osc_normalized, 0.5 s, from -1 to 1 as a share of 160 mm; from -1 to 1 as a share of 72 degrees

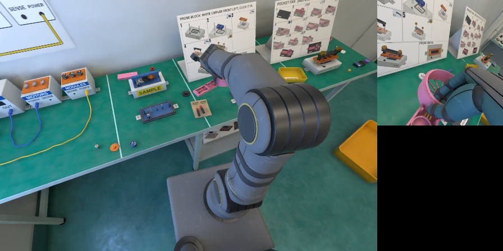R 493 -94 140, 23 8 -97, 47 -88 3, 2, tips 13 33 105, 17 47 105, 4 46 105. Base. Camera 7 143 602, 52 -13 -84, -23 -97 0

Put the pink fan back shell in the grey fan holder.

[-0.033, -0.764, -0.126, -0.003, 0.003, -0.138, 1.00, 0.000, 0.000, 0.000, 0.000, 0.000, 0.000, 0.000, 0.000, 0.000, 0.000, 0.000, 0.000]
